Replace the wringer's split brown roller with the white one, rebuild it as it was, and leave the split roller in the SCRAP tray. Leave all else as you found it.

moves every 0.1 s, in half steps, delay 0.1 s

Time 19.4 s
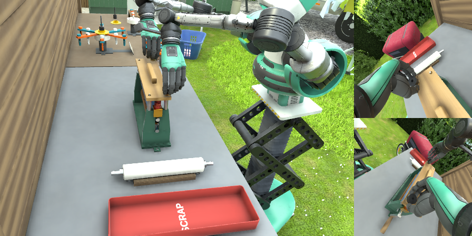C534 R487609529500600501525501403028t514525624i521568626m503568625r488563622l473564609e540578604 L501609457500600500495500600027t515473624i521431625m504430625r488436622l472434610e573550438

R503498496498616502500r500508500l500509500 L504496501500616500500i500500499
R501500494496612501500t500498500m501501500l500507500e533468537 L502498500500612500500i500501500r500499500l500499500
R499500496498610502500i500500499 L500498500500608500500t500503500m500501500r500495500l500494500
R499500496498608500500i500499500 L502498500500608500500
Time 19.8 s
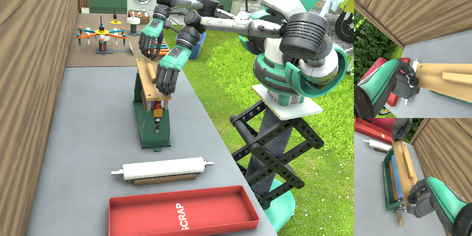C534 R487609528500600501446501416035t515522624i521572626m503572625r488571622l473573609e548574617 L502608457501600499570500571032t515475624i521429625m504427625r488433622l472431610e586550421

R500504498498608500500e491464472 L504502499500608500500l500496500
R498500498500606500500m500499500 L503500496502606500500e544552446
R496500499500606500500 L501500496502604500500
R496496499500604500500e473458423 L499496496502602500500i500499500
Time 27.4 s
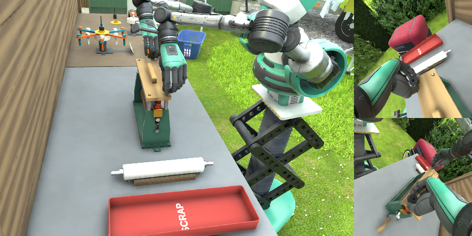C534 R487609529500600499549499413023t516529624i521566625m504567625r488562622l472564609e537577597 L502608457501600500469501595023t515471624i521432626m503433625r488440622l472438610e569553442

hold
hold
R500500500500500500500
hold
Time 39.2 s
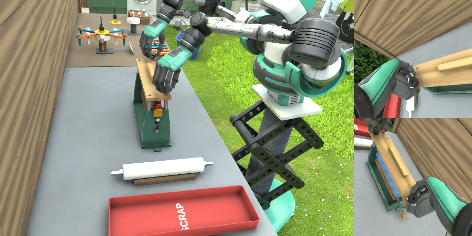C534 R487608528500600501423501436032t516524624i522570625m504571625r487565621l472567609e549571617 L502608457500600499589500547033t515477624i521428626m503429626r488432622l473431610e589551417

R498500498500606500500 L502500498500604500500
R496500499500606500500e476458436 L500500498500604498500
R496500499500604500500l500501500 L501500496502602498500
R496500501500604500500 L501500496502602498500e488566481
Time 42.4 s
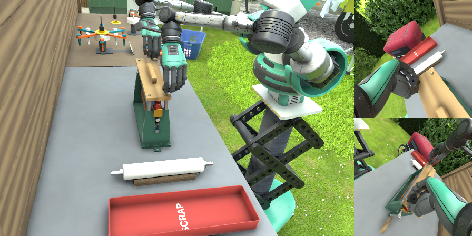C534 R487608529500600500545500411024t514528624i521566625m504568625r487562621l473563609e538576601 L502607457500600499474501597024t514472624i521433626m503434625r488439622l473437609e571552439

R500496500502532500500t499499500m500502500r500502500l500502500 L498498500500532500500t500502500i500499500r500498500l500498500
R502498500502588502500t499499500i500502500m500503500r500503500l500503500 L500498502500588500500t501502500m500498500r500497500l500497500e539474449
R504500501500616502500t499499500i500503500m500503500r500504500l500504500 L501498504500616498500t501502500i500498500m500498500r500496500l500496500
R504500499498620502500t500497500i500503500m500503500r500504500l500504500 L503498505498620498500t500504500i500496500m500497500r500496500l500496500e563484419
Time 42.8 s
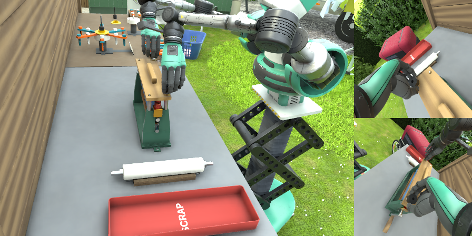C534 R487608529500600502515502401028t514526624i522568626m504570625r487564621l473566610e540576604 L501607457499600499506501600028t513475624i521432626m503431625r488437622l473435610e573551437

R501500496498616500500i499503500m500503500 L504498503498614500500t500504500r500495500l500495500
R501502494498612500500i499501500m500501500 L504500501500610500500t501502500m501499500r500493500l500493500
R501500496498610502500i500501500m500499500r500505500l500506500 L502500500500608498500t502501500m501500500e561528419
R501500496500608502500t501499500 L502498500500608500500
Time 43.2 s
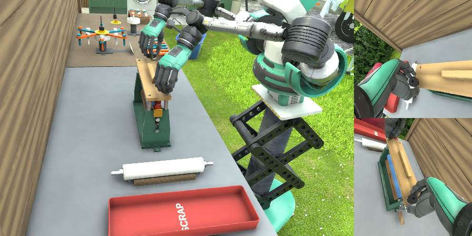C534 R487608528501600501438501422034t514524624i521571626m504573625r487567621l472569609e548573616 L502607457500600499577501564034t513478624i521428626m504429625r488430622l473428610e586551420

R498500498500608502500 L504498501500606500500i500501499e552544435
R496500497500606500500 L504500499500606498500t501500500
R496500499500604500500e476458436 L501502496500604498500
R496500499502604500500 L499500494502602498500
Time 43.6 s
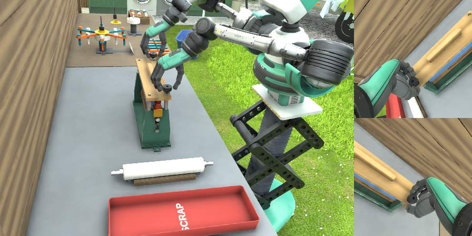C534 R487608528500600500401500486034t515523624i521572626m504572625r487572621l472574610e547565612 L503607458500600498600500493034t515478624i521429625m504429625r488428622l473426610e596559407

R498500502502606500500 L501500496502602498500e489560483
R498500502502608498500e482486445 L501500496500606498500e464576497
R498502502500616498500e475480393 L501502494500614498500
R498502502503624496500e491458374 L499502496500622498500
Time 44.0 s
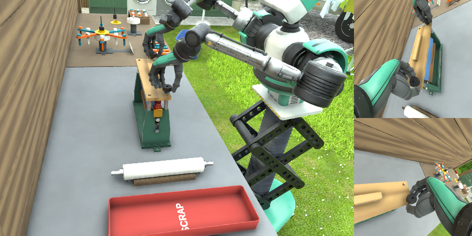C534 R486608528499600499418500557034t515523624i521572626m504572625r487572621l472574610e542560596 L503607457500600498569499427034t515478624i521429625m504429625r488428622l473426610e594571404

R500504502503626496500e500460367 L498504498500626498500
R498494502502604500500t500504500i500494500m500495500r500496500l500496500e505474393 L500496500502606498500t500496500i500503500m500504500r500506500l500504500
R502496502502560500500 L502498502502562498500
R504498503500524500500t500504500i500494500m500495500r500496500l500496500 L502498502498524498500i500499500m500504500r500506500l500504500
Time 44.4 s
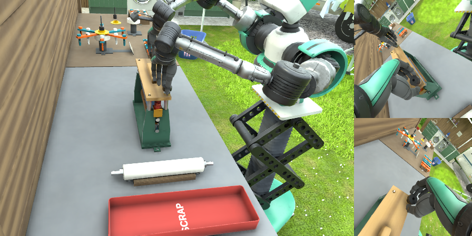C534 R486608528500600500483500598030t515524624i521569626m504569625r487570621l472572610e542553573 L502607456499600500497500400031t515476624i521429625m504431625r488431622l472428610e579577414

R504498501500510500500t500499500i500498500m500498500r500495500l500495500 L502498500498510500500t500497500m500499500r500503500l500505500
R502498498500484500500t500505499i499497499m500499499r500494500l500493500 L502498500498484500500t500497500m500499500
R502498498500434500500t501511497i499495498m500498499 L502500500500434500500t500497500
R502498498500394500500t501515497i499492498m500497499e520470582 L504498503500394500500t500499500m500501500l500500499
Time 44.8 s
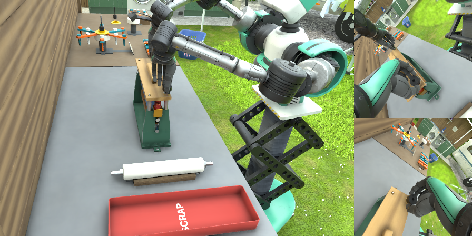C534 R486608528500600500479500598026t515525624i521567626m504567625r487564621l472566610e542553571 L502607456500600499501499400028t515473624i521428625m504431625r488435622l472433610e577577416

R507498497500380500500 L505496503502380502500t501494499i500503500m500502500l500499500
R506498499500380500500t499512497i500492498m500496499r500499500l500499500 L503496507502380502500t501489497i500506499m500504499l500499500
R506498501500384500500i500490497m500494498r500498500e526508605 L500498508502384502500t502487497i500506499e554470474
R504498501500388500500t497510497 L499498506502390502500t501487497i500506499m500506498r500501500l500502500e530462492
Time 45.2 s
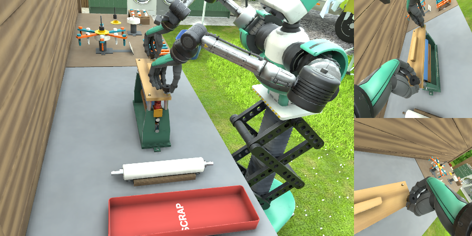C534 R486608528500600501414500550023t517529624i521567626m504567625r487562621l472563610e545550590 L503607456501600498575498434025t514472624i521431625m504432625r488435622l472433609e592575404

R506498501500390500500 L499498506501392504500t502487497
R506498501498390500500 L497498505500390502500
R506498501498392500500e518548573 L495498505500392502500e470458535
R504498503498394500500 L495498503500394502500t504486496
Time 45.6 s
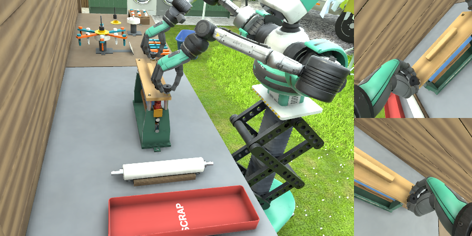C534 R487608528500600501403500475023t516529624i521566625m503568626r487560621l472563610e550556609 L503607457501600499600499505024t513472624i521432625m504433625r488436622l472434609e595568404

R504498503498394500500 L496498501500394502500
R502496502498396500500e486562518 L496498501500394502500e439464567
R499496504500396500500e468576498 L496498501498394502500
R499500506500390500500i499493498 L496498499498390500500
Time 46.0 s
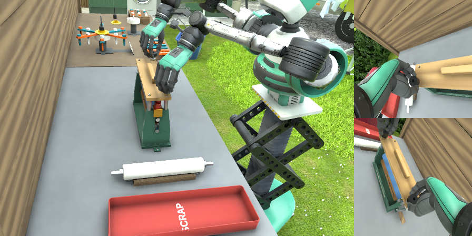C534 R487607528500600501446501416023t514529624i521565625m503568625r487560621l472563610e550566616 L502607457500600500570500571024t513472624i521433625m504433625r488436622l472434609e585561414

R497502505500384500500 L494500499498384498500e439472598
R495502503500378500500 L496500499500378498500e450456614
R495500503500378500500 L498500498498376500500e455466620
R496494501500390500500 L499494496498390500500e460494596
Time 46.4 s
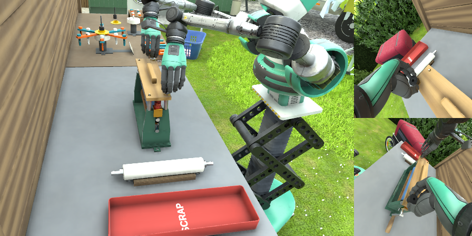C534 R487608529500600501526501403023t514528624i521565625m503567625r487560621l472563610e541576607 L502607457500600500494500600024t515471624i521432625m504433625r488436622l472434609e573554433

R496490499502410500500 L499488496500410500500e470502580
R498486500502444500500 L498486498500442500500e487498556
R502492500502476500500
Rt501509498i500494499 L502494500500494500500
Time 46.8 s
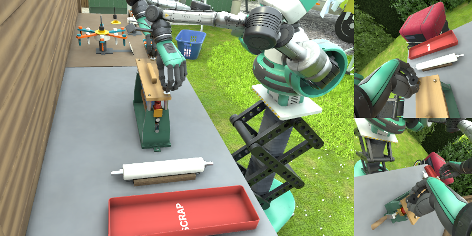C534 R487606529500600499572499430023t514528624i521565625m503567625r487560621l472563610e535576587 L501606456500600499443501582024t516471624i521431625m504432625r488436622l472434609e567553450

Rt501507498i500495499m501495498 Lt500489497i499506499
R498500500502500500500
hold
hold
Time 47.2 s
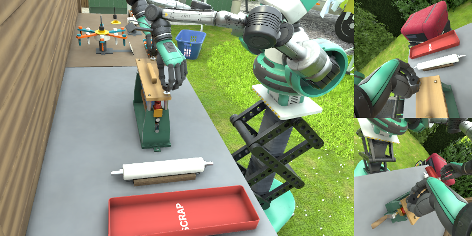C534 R487606529500600500573500431024t515527624i521565625m504567625r487560621l472563610e535575586 L502606456500600499443501582024t516471624i521431625m504432625r488436622l472434609e567553450

hold
hold
R502498500
R502498500 L502498502t499489497m501506498
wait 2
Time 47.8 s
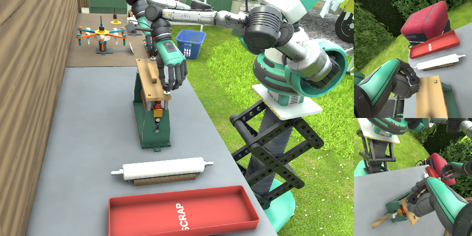C534 R487606529500600500573500431024t515527624i521565625m504567625r487560621l472563610e535575586 L502605456500600499443501582024t516471624i521431625m504432625r488436622l472434609e567553450

hold
R502490500 L500490500
R502480500 L500480500e506488511
R500474500 L502474500e507482516
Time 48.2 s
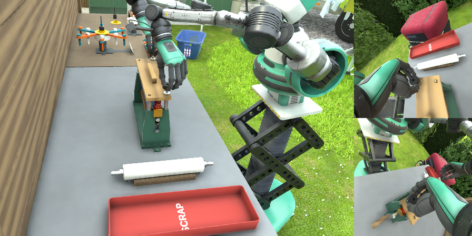C534 R487605529500600500573500431024t515527624i521565625m504567625r487560621l472563610e535575586 L502605456500600499443501582024t515471624i521431625m504432625r488436622l472434609e567553451

R501476504500502500500 L505474497500504500500e510480510
R500484522500518500500 L508484481500524500500e524470482
R497494544500536500500 L515496466500548500500e540466445
R494498568500552500500 L522500453500568500500t498489497e557466412
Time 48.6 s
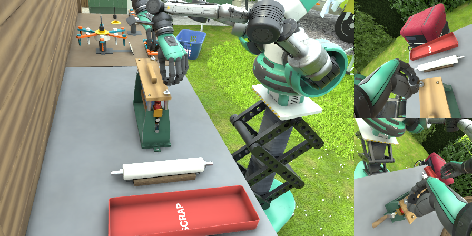C534 R487601531500600501569500428024t515527624i521565625m504567625r487560621l472563610e535573587 L502601455500600499448501585024t515471624i521431625m504432625r488436622l472434609e569548451

R494500580500560500500 L527502448500580500500
R493498584500566500500 L524506450500586500500
R493504582498568500500 L523518456498586500500
R495516576498570500500t501511498i499495499e559512592 L519530465498586500500e563538390
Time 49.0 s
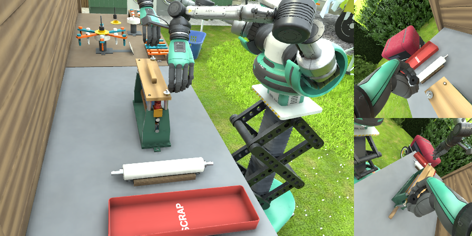C534 R485601546500600501535501406024t515527624i521565625m504567625r487560621l472563610e542575607 L507601445500600500500500600024t514471624i521431625m504432625r488436622l472434609e583542432

R495530564500570500500t501512497i499494498m500495498e563512584 L516538473500586500500e561558392
R499546547500572500500t501513497 L512548480500586500500
R502560531500572500500t501512497m500494498 L509556487500586500500e557570420
R504574519500570500500 L507562493500586500500t501489497
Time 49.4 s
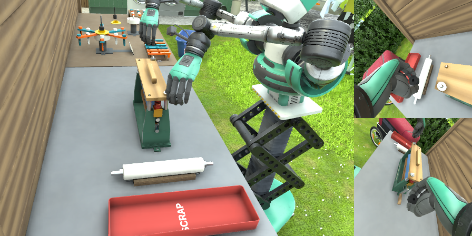C534 R483607559500600501484501401023t515528624i521565625m504567625r487560621l472563610e554578625 L510609439500600499558501581024t514471624i521432625m504432625r488436622l472434609e596551412

R504582509500568500500 L507566495500586500500
R503586505498568500500 L507568497500586500500
R503586505498568500500 L505570497500586498500
R505586503500568500500 L505570497500586498500
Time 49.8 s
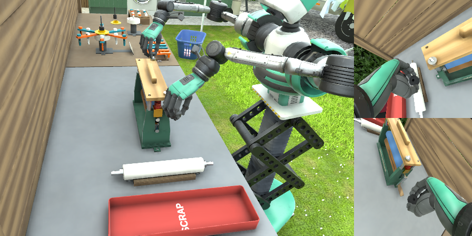C534 R484623562501600501439501421023t515528624i521565625m503567625r487560621l472563610e563583634 L511622438500600499595500532024t514471624i521431625m504432625r488436622l472434609e607566400

R504588503500564500500 L503570496500584500500
R502586502500542500500 L503574496500570500500
R502584502500520500500e495510497 L503582496500554500500
R500580502t500510498i500495499m501495499 L502590498500532498500
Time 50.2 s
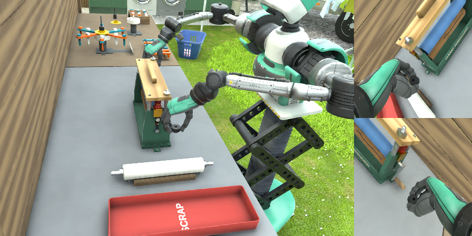C534 R485641563501600500412501452023t515528624i521565625m503567625r487560621l472563610e566586636 L512636438500600499597500475024t514471624i521431625m504432625r488436622l472434609e612575396

R500570502t500508498i500496499m501496499 L500590500
R500552502 L500572500
R500534500 L500550500e492524500
R502516500 L500524498
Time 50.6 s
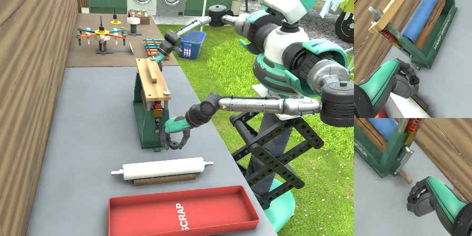C534 R485656563501600500411501454023t515528624i521565625m504567625r487560621l472563610e564589635 L512654438501600499592499461024t514471624i521431625m504432625r488436622l472434609e608580396

R502506500 L502510498
hold
hold
hold
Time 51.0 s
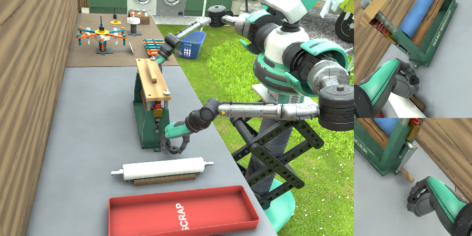C534 R485658563501600500411501454023t515528624i521565625m504567625r487560621l472563610e564589634 L513657438500600499592499462024t514471624i521431625m504432625r488436622l472434609e608583396

R498510502 L502510500502500500500t502489497
R498520502500502500500 L502520500
R498524502 L502524498
R498518500 L500520500
R500518500 L502518500
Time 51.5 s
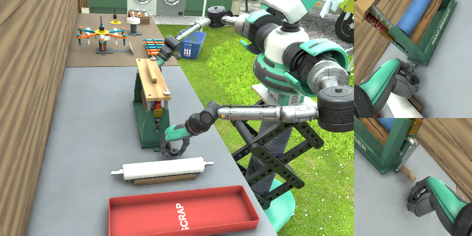C534 R484662564501600500411501455023t515528624i521565625m504567625r487560621l472563610e563590634 L513661438500600500592500462024t515471624i521431625m504432625r488436622l472434609e608584396

R500516500t500506499i500497500m500496499 L502514500t500492498i500504499m500505499
Rt500502500i500499500m500499500 L500508500t500497500i500501500m500502500
Rt500499500i500501500m500501500r500501500l500501500 L500504500t500501500i500499500m500499500r500499500l500499500
Rt500499500m500502500r500502500l500502500 Lt500501500i500498500m500498500r500498500l500498500
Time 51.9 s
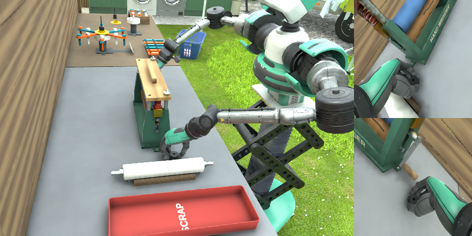C534 R484665563501600500411501455024t515527624i522565626m504567625r487560621l472563610e563591633 L513664438500600500592500462024t515471624i521431625m504432625r488436622l472434609e607585396

Rt500498500i500502500m500502500r500503500l500503500 Lt500501500i500498500m500498500r500497500l500497500
Rt500498500i500503500m500503500r500503500l500503500 Lt500502500i500497500m500497500r500497500l500497500
Rt500495500i500507500m500506500r500507500l500507500 Lt500507500i500495500m500495500r500493500l500493500
Rt500492500i500511500m500509500r500512500l500512500 Lt500509500i500494500m500494500r500489500l500489500
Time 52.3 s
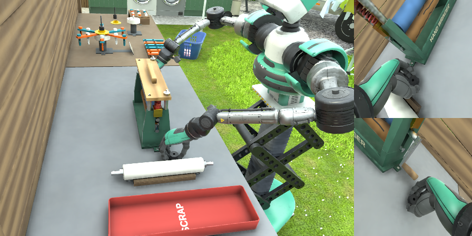C534 R484665564501600500411501455028t515525624i522567625m504569625r487563621l472566610e563591633 L513664438500600500592500462029t515473624i521429625m504430626r488433622l472432609e607585396

Ri500508500m500506500r500512500l500512500 Li500497500r500491500
Li500499500
Ri499500500r500504500 Lt500502500
hold
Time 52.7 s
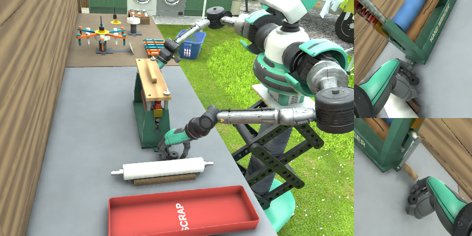C534 R484665564501600500411501455044t515518624i522577625m504577625r487575621l472578610e563591633 L513664438500600500592500462042t515482624i521424625m504424626r488423622l472421609e607585396

R500496500t500498500i500501500m500502500r500503500l500502500 L500496500t500502500i500498500m500498500r500499500l500498500
R502480500t500492500i500507500m500508500r500508500l501506500 L500480500t500508500i500492500m500492500r500493500l501495500
R502460500t500487500i500513500m500513500r500513500l500512499 L500458500t500513500i500487500m500487500r500488500l500489499
R502436498m500510500 L500434500r500489499l500490499
